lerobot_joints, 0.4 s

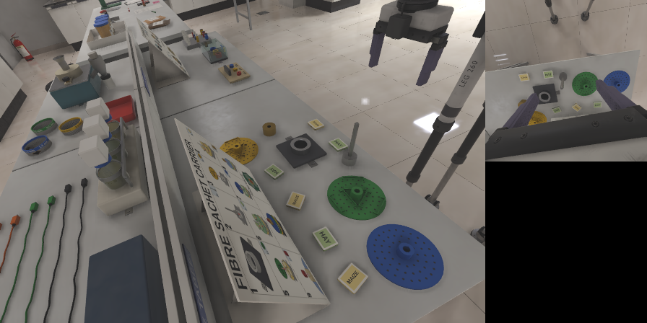R joints -44 107 58 124 58 105 91, 540 -129 283, 0 0 -100, 0 100 0, 110. Torso joints 595. Base. Camera 1040 193 563, -22 -68 -70, -88 45 -16
{"j1.pos": -43.8, "j2.pos": 106.6, "j3.pos": 58.4, "j4.pos": 124.0, "j5.pos": 57.6, "j6.pos": 104.8, "j7.pos": 90.7, "grip.pos": 100, "t1.pos": 595.5, "forward.pos": 0.0, "left.pos": 0.0, "turn_left.pos": 0.0}

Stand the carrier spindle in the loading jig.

{"j1.pos": -43.6, "j2.pos": 106.8, "j3.pos": 58.4, "j4.pos": 124.1, "j5.pos": 57.5, "j6.pos": 104.8, "j7.pos": 90.5, "grip.pos": 100, "t1.pos": 595.5, "forward.pos": 63.6, "left.pos": 43.8, "turn_left.pos": -4.8}
